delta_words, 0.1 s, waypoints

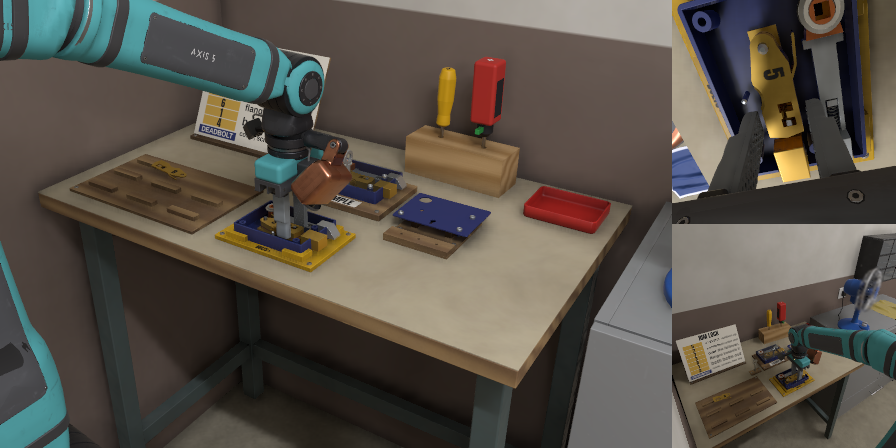R -67 553 1026, 1 100 0, 55 0 83, 33. Camera 582, 0 47 88, 100 0 0

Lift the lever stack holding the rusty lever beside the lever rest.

R left 1 down 4 tipaway 0
